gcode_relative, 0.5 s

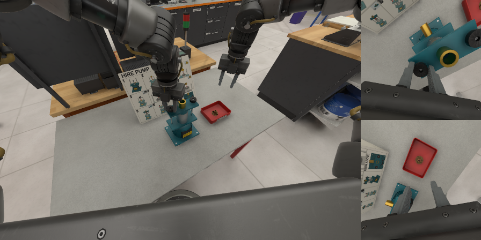R 583 -279 257, 0 1 -100, -46 -89 -1, 44. L 479 -6 230, 1 0 -100, -38 -93 0, 30. Base. Head -6 53. Camera 125 -9 606, 60 -7 -79, -11 -99 0

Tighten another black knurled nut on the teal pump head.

T2 G91 G1 X-0.1 Y0.4 Z-0.2 A0.0 B0.1 C-59.8 S19.4
